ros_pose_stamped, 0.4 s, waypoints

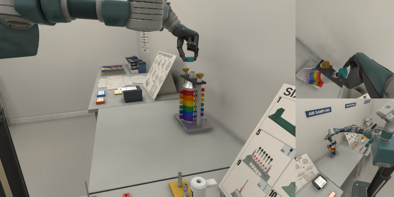R 619 -285 289, -15 -30 -94, 90 -45 0, 16, tips 15 24 124, 15 67 125, 6 45 63, -10 43 56, -22 42 51. Base. Camera -11 -833 388, 56 77 -31, 80 -60 -5
pose: {position: {x: 0.6191, y: -0.2846, z: 0.2894}, orientation: {x: 0.838, y: 0.519, z: -0.146, w: 0.089}}
gripper: {position: 0.0164}
thumb: {thumb_x: 0.0152, thumb_y: 0.0244, thumb_z: 0.1239}
index: {index_x: 0.0149, index_y: 0.0671, index_z: 0.1251}
middle: {middle_x: 0.0065, middle_y: 0.0446, middle_z: 0.0630}
ring: {ring_x: -0.0105, ring_y: 0.0427, ring_z: 0.0564}
little: {little_x: -0.0217, little_y: 0.0416, little_z: 0.0514}
base: {forward: 0.0000, left: 0.0000, turn_left: 0.000}

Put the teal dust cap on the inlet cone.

pose: {position: {x: 0.6109, y: -0.3045, z: 0.2774}, orientation: {x: 0.837, y: 0.519, z: -0.148, w: 0.089}}
gripper: {position: 0.0016}
thumb: {thumb_x: 0.0161, thumb_y: 0.0312, thumb_z: 0.1230}
index: {index_x: 0.0159, index_y: 0.0602, index_z: 0.1240}
middle: {middle_x: 0.0065, middle_y: 0.0447, middle_z: 0.0631}
ring: {ring_x: -0.0107, ring_y: 0.0432, ring_z: 0.0561}
little: {little_x: -0.0211, little_y: 0.0415, little_z: 0.0515}
